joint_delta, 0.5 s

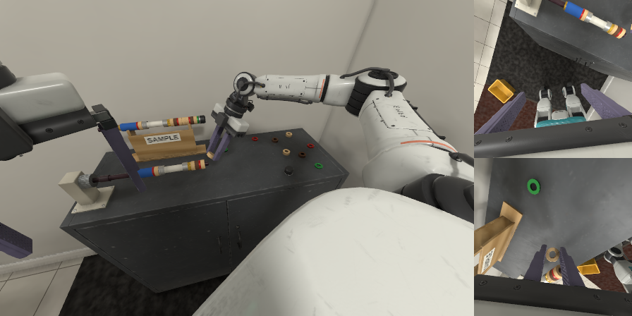R joints 105 68 -107 92 -67 66 111, 520 -318 84, 22 40 -89, -98 8 -20, 30. L joints 120 14 -87 93 -60 98 -98, 373 4 249, 0 0 -100, 0 -100 0, 128. Torso joints 382. Head -44 40. Camera 131 -59 456, 54 -53 -65, -70 -72 0

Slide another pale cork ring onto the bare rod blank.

R317691522584934283270470 E500500
